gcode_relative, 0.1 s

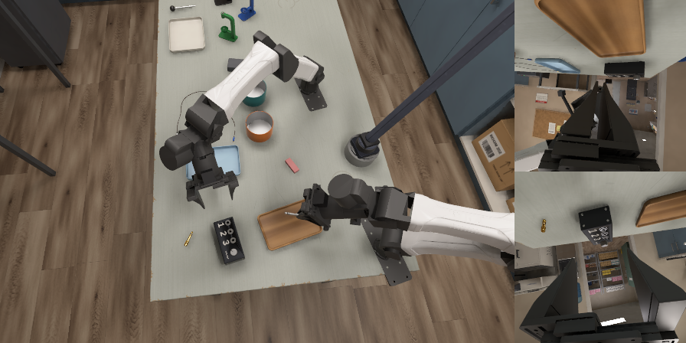R 483 50 103, -2 75 -66, -100 -1 2, 75. L 280 158 97, 69 -36 -63, 51 85 7, 8. Camera 466 320 882, -13 -37 -92, -95 31 1

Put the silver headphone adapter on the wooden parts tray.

T1 G91 G1 X0.0 Y0.0 Z0.0 A0.0 B0.0 C0.0 S74.7
T2 G91 G1 X0.6 Y-0.9 Z-4.0 A-0.2 B0.3 C-0.2 S2.8
